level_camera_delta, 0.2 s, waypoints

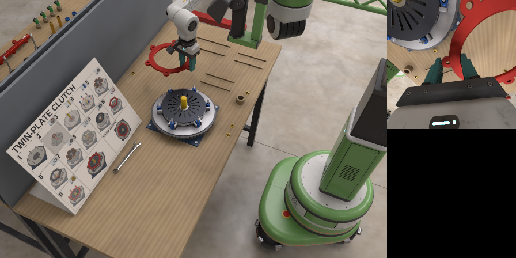R -24 1103 1219, 0 100 0, -79 0 62, 45. Base. Camera 1250, 0 79 62, 100 0 0

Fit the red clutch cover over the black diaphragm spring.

R521492457500477500490 B500500500
